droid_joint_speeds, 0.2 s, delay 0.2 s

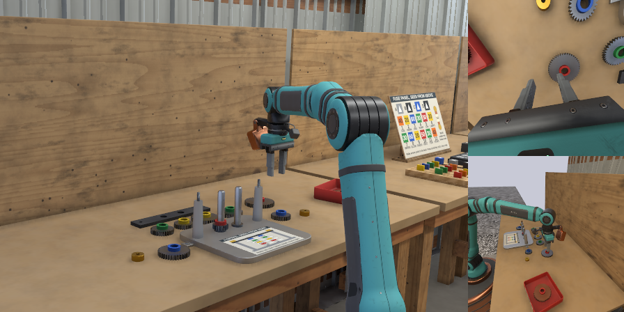R joints 34 15 80 0 84 -31, 686 -417 105, 0 0 -100, 4 100 0, 44. Camera -459 1051 525, 66 -73 -20, -74 -67 3

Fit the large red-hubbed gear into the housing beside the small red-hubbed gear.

[-0.03, 0.00, 0.14, 0.00, -0.15, 0.03, 0.60]
